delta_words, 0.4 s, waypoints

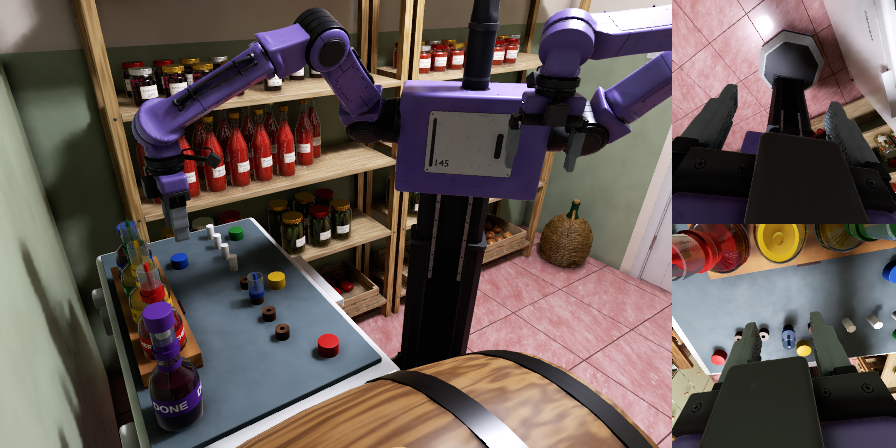R -317 421 778, -1 100 0, -54 0 84, 54. L 375 283 777, 0 100 0, -98 0 18, 94. Base. Camera 1522, 0 47 88, 100 0 0

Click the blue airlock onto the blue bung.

R right 120 down 114 away 62 ccw 3 L left 1 B500500500
